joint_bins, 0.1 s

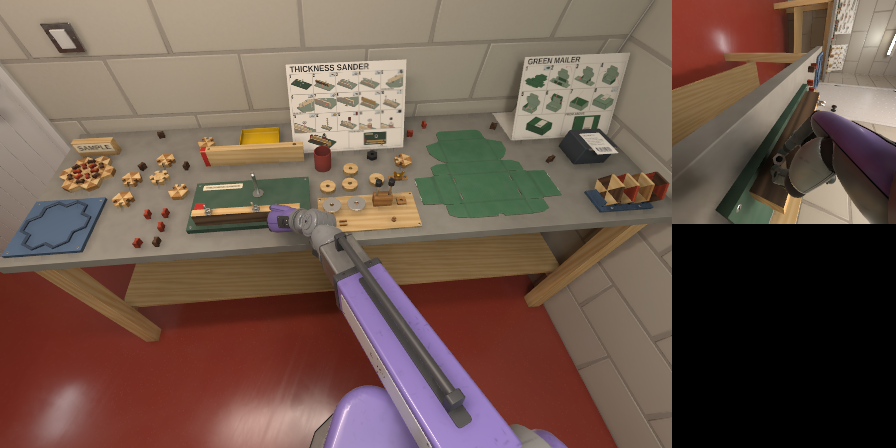R joints -45 78 70 39 -29 -115, 521 533 46, 72 27 -64, -41 91 -7, 0, tips 15 33 122, 16 61 122, 7 33 75, -8 29 69, -17 31 61. Torso joints 649. Base. Camera 26 197 780, 57 20 -80, 33 -94 0

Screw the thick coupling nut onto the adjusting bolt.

128 128 128 128 128 128 0 128 130 127 128 127 128 128 128 129 128 128 128 128 128 128 128 128 128 128
